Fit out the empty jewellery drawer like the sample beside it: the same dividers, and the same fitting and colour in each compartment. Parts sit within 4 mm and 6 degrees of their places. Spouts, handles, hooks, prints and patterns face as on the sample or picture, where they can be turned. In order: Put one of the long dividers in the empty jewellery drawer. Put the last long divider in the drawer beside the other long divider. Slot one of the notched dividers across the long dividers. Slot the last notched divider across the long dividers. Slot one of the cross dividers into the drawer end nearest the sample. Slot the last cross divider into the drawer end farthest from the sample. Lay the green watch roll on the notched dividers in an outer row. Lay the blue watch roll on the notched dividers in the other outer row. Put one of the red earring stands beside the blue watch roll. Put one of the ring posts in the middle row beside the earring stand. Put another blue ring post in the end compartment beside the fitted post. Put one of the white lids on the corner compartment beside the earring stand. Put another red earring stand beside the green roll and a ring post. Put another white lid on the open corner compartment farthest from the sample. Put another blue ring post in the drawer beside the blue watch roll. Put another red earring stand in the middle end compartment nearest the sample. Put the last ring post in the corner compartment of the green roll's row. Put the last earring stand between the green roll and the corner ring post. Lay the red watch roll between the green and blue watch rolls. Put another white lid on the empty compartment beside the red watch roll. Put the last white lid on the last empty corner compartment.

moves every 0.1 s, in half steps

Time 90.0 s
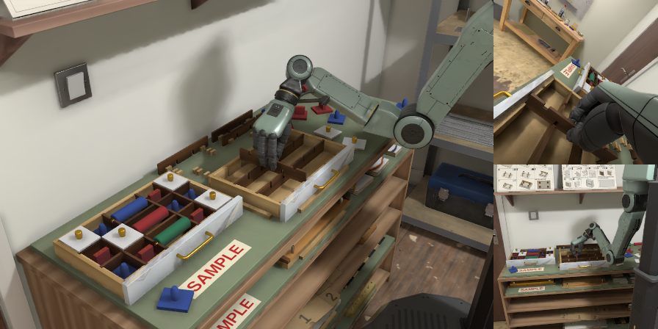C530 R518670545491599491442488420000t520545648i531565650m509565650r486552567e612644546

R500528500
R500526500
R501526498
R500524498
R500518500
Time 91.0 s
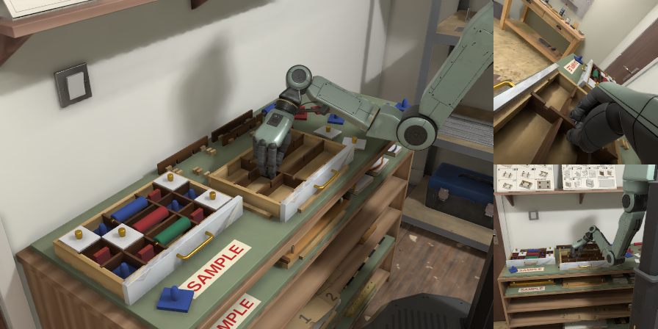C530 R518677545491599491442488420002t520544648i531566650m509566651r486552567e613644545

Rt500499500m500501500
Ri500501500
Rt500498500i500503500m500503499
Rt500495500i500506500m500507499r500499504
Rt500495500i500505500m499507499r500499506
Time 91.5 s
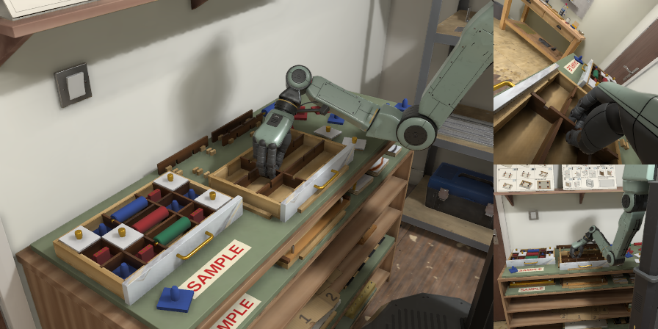C530 R518677545491599491442488420009t520541649i531570650m510569650r487551568e614644545

Rt500498500m499504500r500499506
R500496500r500499506
R500478500500502500500t500499500i500502500m500501500r500499506
R499460504500508500500r500498505
R494446520499518502500r500499503
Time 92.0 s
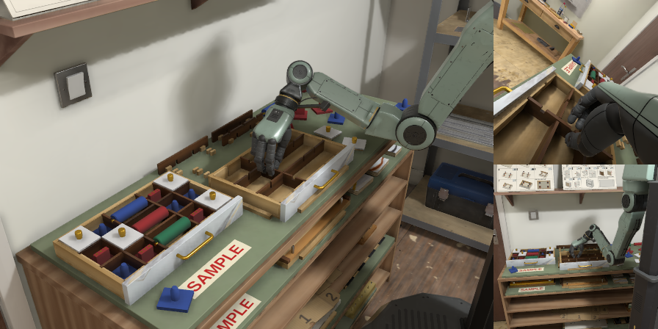C530 R518672546491599492440488421017t520538649i531574650m509574650r487549578e613644545

R490442537497526503500
R488454552497532503500
R484472561497536503500
R484484563497536503500
R484492561499534502500
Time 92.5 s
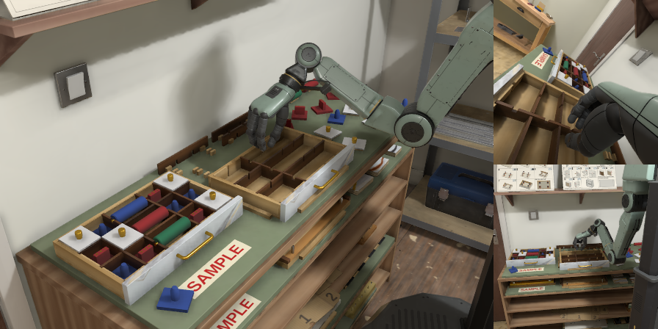C530 R514661560486599492419484444018t520538649i531574650m509574650r487548579e614644549

R485496559499534502500
R485498557499536504500
R486500555499536504500
R488502554499536504500
R486502555499536504500
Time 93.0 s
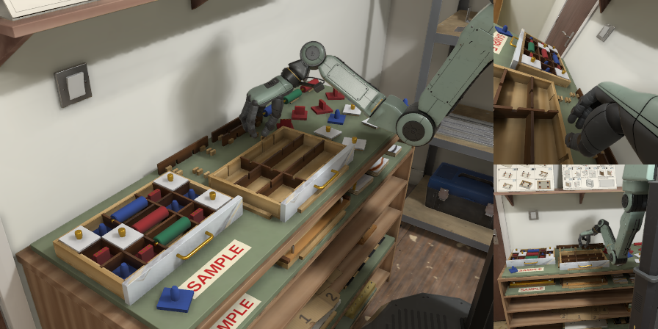C530 R510661576481598495405480474018t520538649i531574650m509575650r487548579e616644550

R486500553501534504500
R486500553501534506500
R486500553501536506500
R486502555501536504500
R484500555501536506500
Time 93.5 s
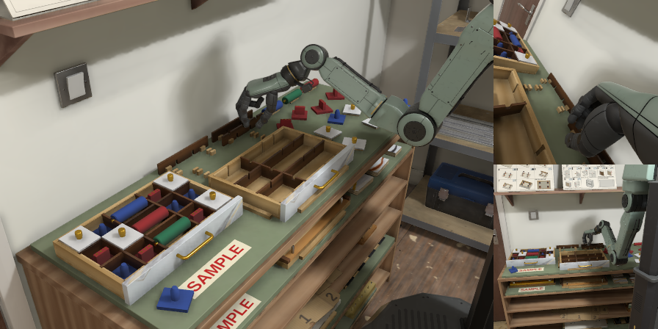C530 R506661592476597502403476507018t520538649i531574650m509575650r487548579e616644550

R482500556503536505500
R483502558503536503500
R483506560503536503500
R482510562503536505500
R481522560503534505500
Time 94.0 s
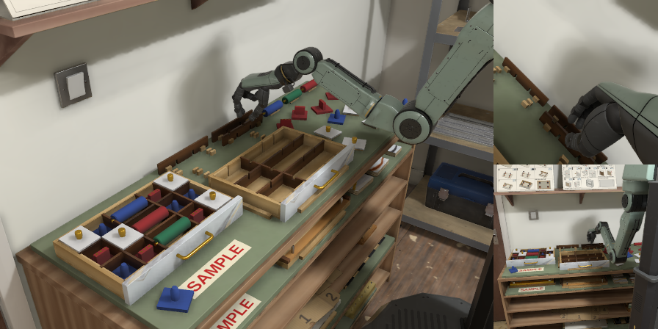C530 R501662609474596511413472539018t520538649i531574650m509575650r487548579e613643552

R482534556503530503500
R488542538503524503500
R494540518502518501500
R499526502502510501500
hold
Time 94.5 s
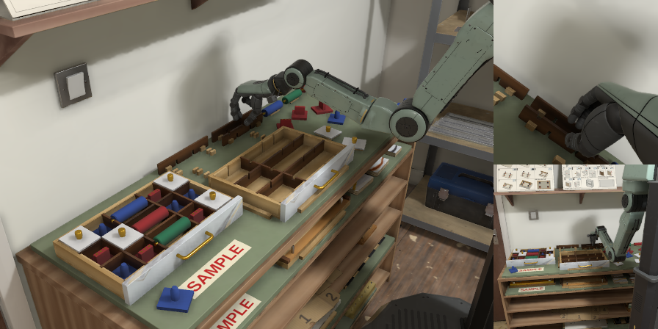C530 R498671618475595518423469556018t520538649i531574650m509575650r487548579e611642552

R500502500502500500500
hold
hold
R502506500500502500500
R504514501
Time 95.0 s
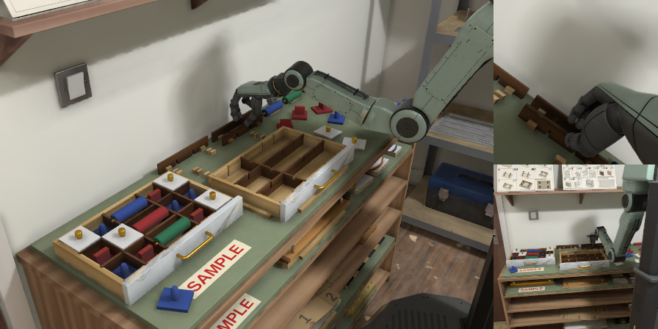C530 R498672618475595518423469556018t520538649i531574650m509575650r487548579e612642552

R504520501
R502524500t500502500i500498500m500499500
R500524500t500505500i500495500m500495500
R500520500
R500512500t500505500i500495500m500495500
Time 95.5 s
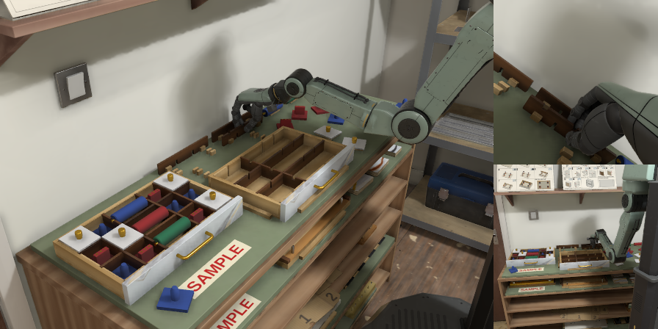C530 R499678618475595518423469556010t520541649i531570650m509571650r487548579e613643551

Rt500504500i500495500m500495500
Rt500504500i500495500m500495500
Rt500499500i500494500m499495500
Rt500503499i499498499m499499499
Rt500508497i499498498m499499498r500500498
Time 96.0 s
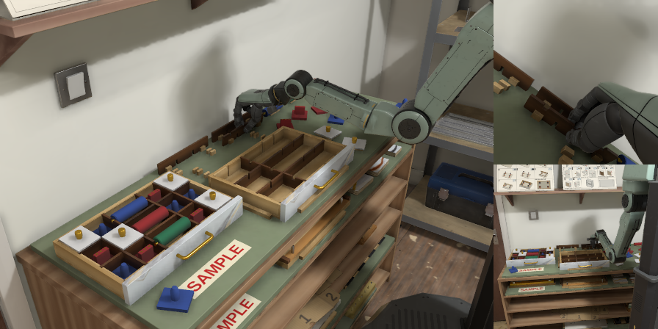C530 R499678618475595519423469556004t520543649i531565651m508566650r487548579e613643551

R500498500t501513496i498497498m500497498r500500496
R500478500t502519494i498492497m500493497
R500458500500498500500t503522492i498489496m499490496r500500496
R503442495500488498500m499490495r500500497
R510436489497476497500i498488496m499490495r500500497
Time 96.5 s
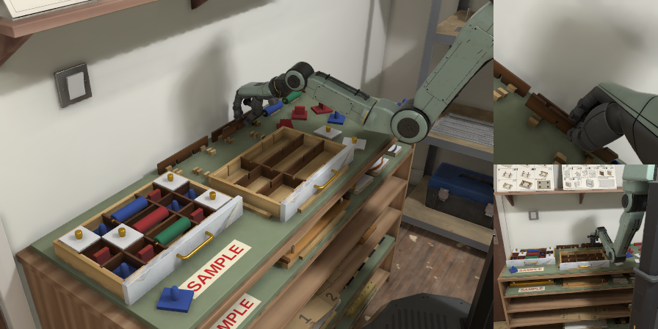C530 R499671618475595517421469553001t520546648i531566650m508566650r487549574e612642552

R517442477497468497500t502521492r500501497
R525454465497464497500r500501497
R530468460497464497500
R531480456497464497500r500501497
R531488456499462494500
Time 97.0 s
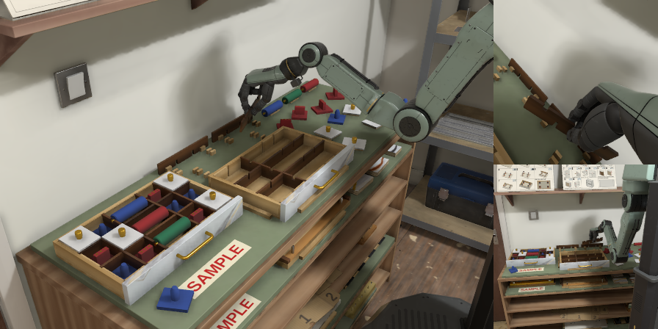C530 R506659608474596508407473526000t519546648i531565650m508566649r487550570e615643554

R529492458499462494500
R530496460497462495500r500502499
R529500458497462495500
R527500459499462494500
R527500459499462494500
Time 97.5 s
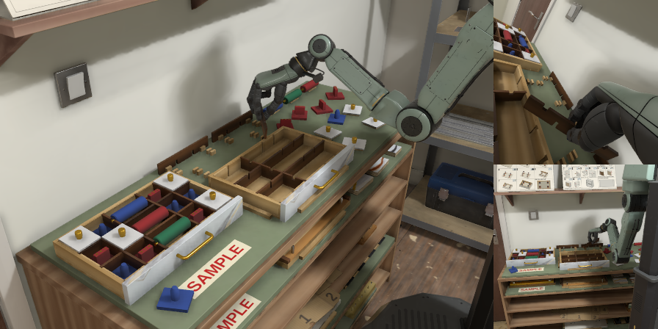C530 R514658596477597499403477492000t519546648i531565650m508566649r487552567e617643555

R528500460499464494500
R528500460499464494500
R527500459501462494500
R527502459501462496500
R529502456501462496500
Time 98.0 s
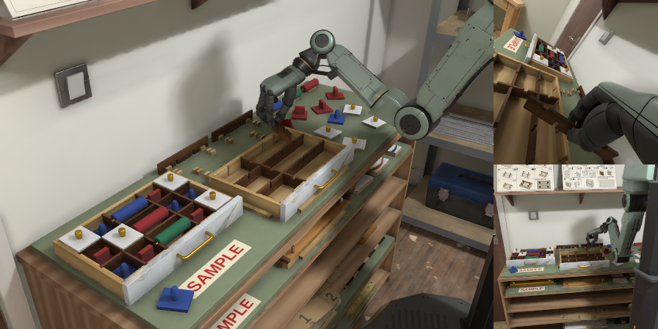C530 R522658585483598493411482458000t519546648i531565650m508566649r487552567e617643556

R530500454501462494500
R532500451501464494500
R533502451501464496500
R535508448501464496500
R532516451501468496500
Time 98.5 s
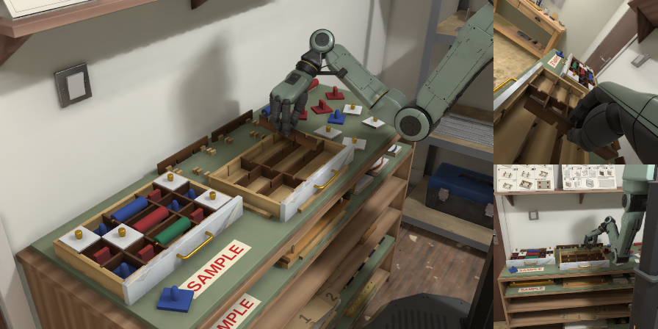C530 R531659572490599491430486430000t519546648i531565650m508566649r487552567e616643555

R521526466501476496500
R510530481501482498500
R504520493
hold
R500500500498500499500
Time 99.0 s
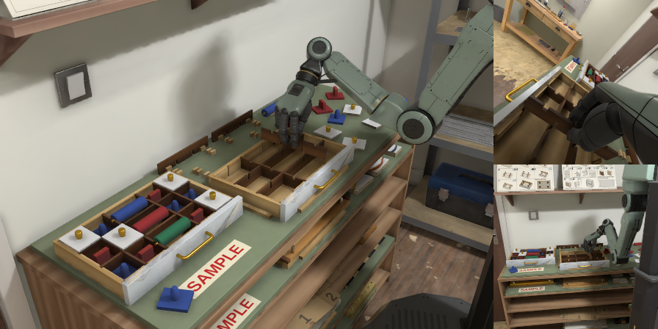C530 R534664567493599491440488421000t519546648i531565650m508566649r487552567e617644553

hold
hold
hold
hold
Re505490497
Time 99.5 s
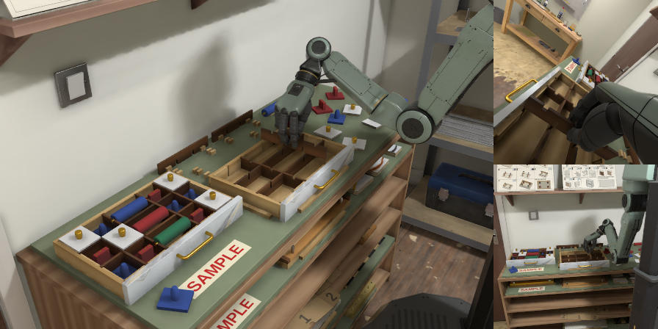C530 R534664567493599490440488421000t519546648i531565650m508566649r487552567e617644553

R500502500e509480494
Re511474493
Re511472493
Re511468493
Re511468493
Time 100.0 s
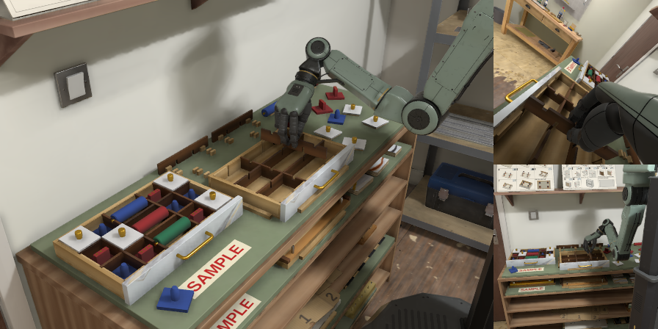C530 R534664567493599490440488421000t519546648i531565650m508566649r487552567e619637551

Re509468494
R502500500e509470494
R500498500t503522492i497489495e507474494
Re505480497
R500498500
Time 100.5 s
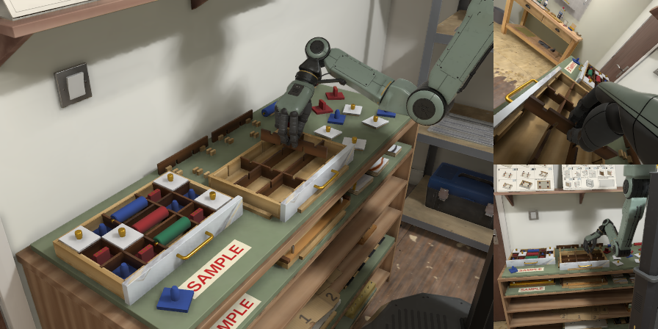C530 R534664567493599490440488421000t519546648i531565650m508566649r487552567e621629550

hold
hold
hold
R500502500503502505500
R500506500506504507500
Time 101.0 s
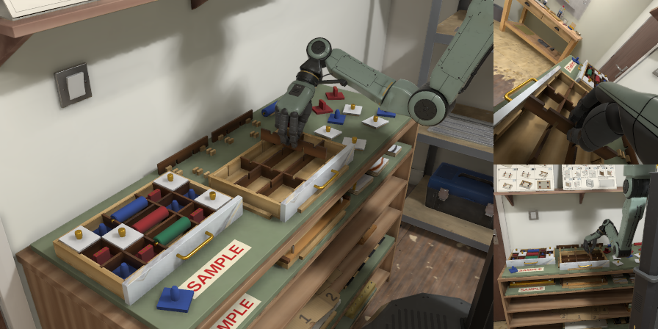C530 R534665567491599492439488422000t519546648i531565650m508566649r487552567e621629550

R501506498505504505500
R500506498
hold
hold
hold
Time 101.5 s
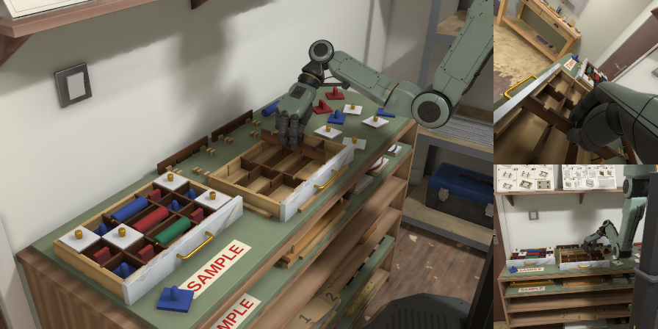C530 R534666567489599493438488422000t519546648i531565650m508566649r487552567e623630548

R500500500
hold
hold
R500500500498500499500
hold
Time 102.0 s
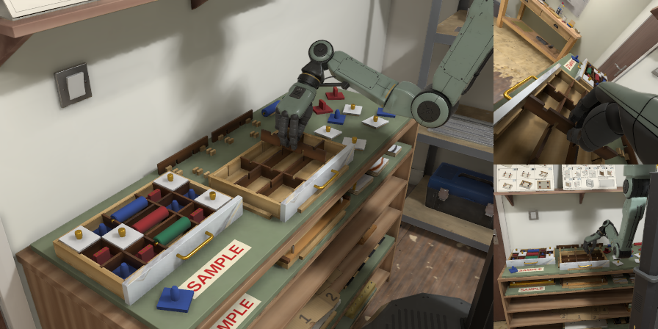C530 R534666566490599493438488422000t519546648i531565650m508566649r487552567e623630548

R500500500
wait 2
R500502500
R500504500
R500506500
R500508498
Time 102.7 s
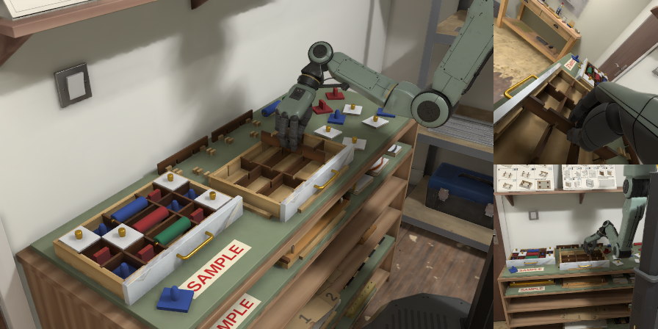C530 R534667566490599492438488422000t519546648i531565650m508566649r487552567e623630548

R501506498
hold
R500502500500500498500
R500506500499500496500
hold
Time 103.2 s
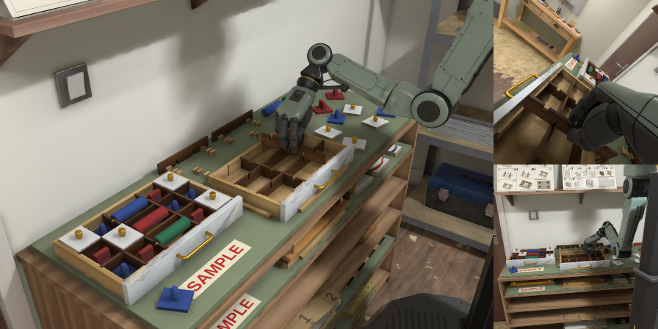C530 R534668566491599492438488422000t519546648i531565650m508566649r487552567e623630548

hold
hold
R500510502498500500500
R499520502
R499526502498500499500
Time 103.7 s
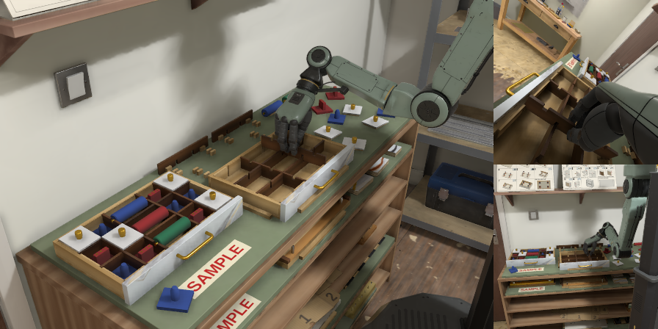C530 R534671566492599491438488422000t519546648i531565650m508566649r487552567e623630549

R500528500
R498526500
R498524500
R500520500
R500516500
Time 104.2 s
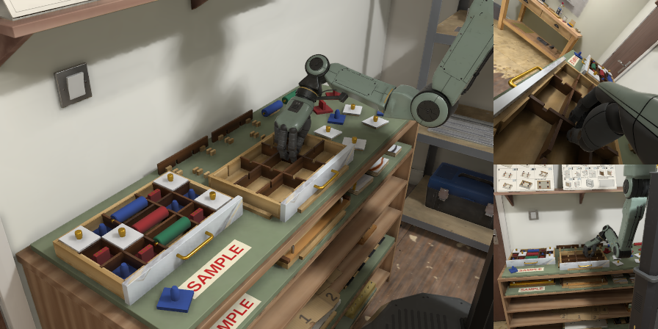C530 R534677566492599490438487422000t519546648i531564649m508566649r487552567e623630549

R500512500
R500510500500500500500t502517494i498492497m500493497
R500506500t501506498i499497499m500498499
R500502500t500499500i500501500m499500500
R500500500m499500500
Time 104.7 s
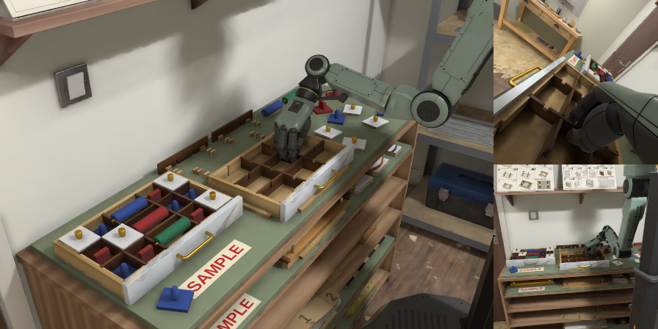C530 R534677566492599490438487422003t519544649i531566650m508567649r487552567e623630549

Rt500499500m500501500
Ri500501500
Rt500497500i500503500m500503500
Rt500495500i500506500m500505500r500498503
Rr500497507
Rt501498500r500497508
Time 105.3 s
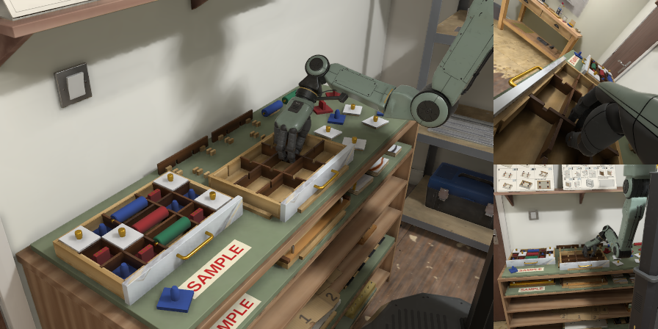C530 R534677566492599490438487422014t519539649i531572650m508572650r487549572e623630549

R500496500i500502500m500501500r500498507
R500480500500502500500t500498500i500503500m500503500r500499505
R499460502499506502500t500498500
R494442510497516503500r500500502
R486430520497526503500
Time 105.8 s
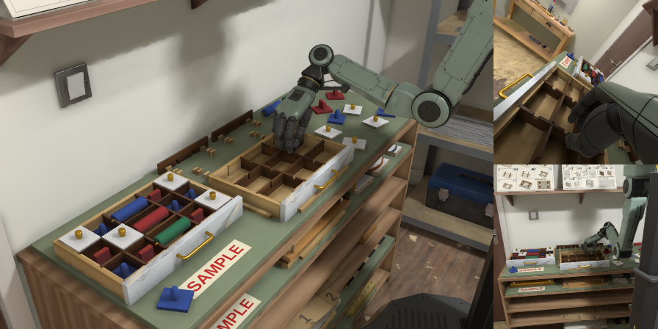C530 R533667568489599490432485429019t519537649i531575650m508575650r487548579e624630549

R477438532495532503500
R468454545495534505500
R463470550495534505500
R461480551498534507500
R463490550498534507500
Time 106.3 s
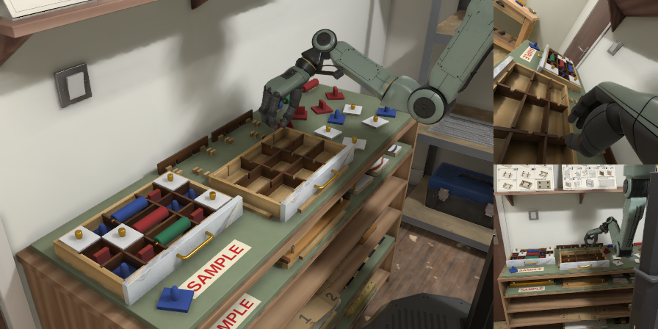C530 R523656581481598490413479455019t519537649i531575650m508575650r487548579e622629552

R465496550498536507500
R466500547499536506500
R466502547500534508500
R464502546500534508500
R466502545499536506500
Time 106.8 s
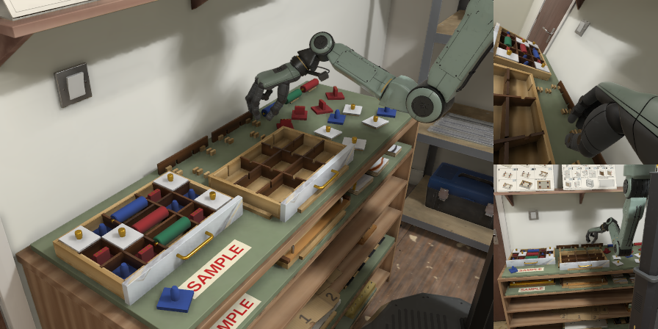C530 R513656594473596495405473486019t519537649i531575650m508575650r487548579e621628553

R466500545502536508500
R466500545502534508500
R466502545502534508500
R464502546504536507500
R462504546504536507500
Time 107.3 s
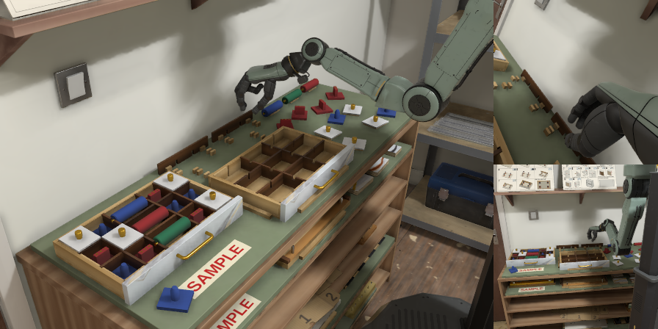C530 R503656608467594506407467518019t519537649i531575650m508575650r487548579e618628553

R460506549504534507500
R458514549503534505500
R459524551503536505500
R462538546506534507500
R468552538505532505500
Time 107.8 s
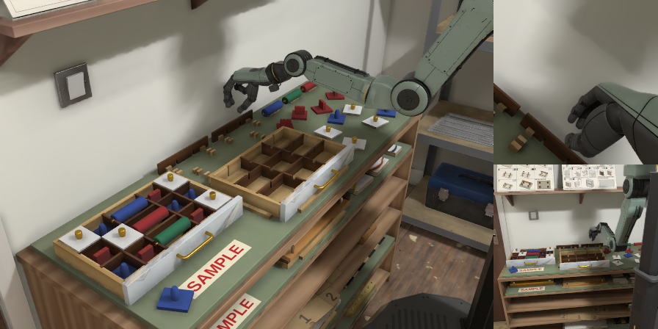C530 R492663622466592519420461546019t519537649i531575650m508575650r487548579e611624555

R480554521505526503500
R492548508505518503500
R498530500
hold
hold
hold
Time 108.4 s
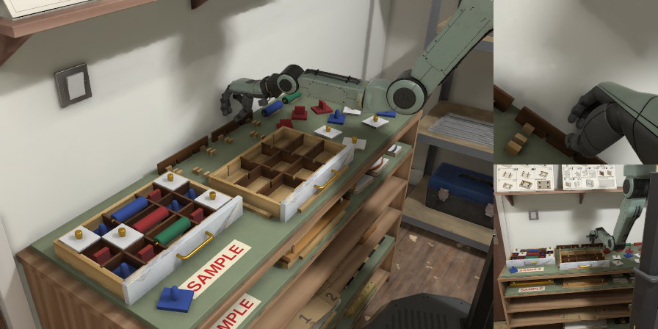C530 R490670624467591524426459554019t519537649i531575650m508575650r487548579e607623554

R503510497
R505518497500502500500
R504524499
R500526500t500502500i500499500m500499500
R500524500t500505500i500495500m500495500
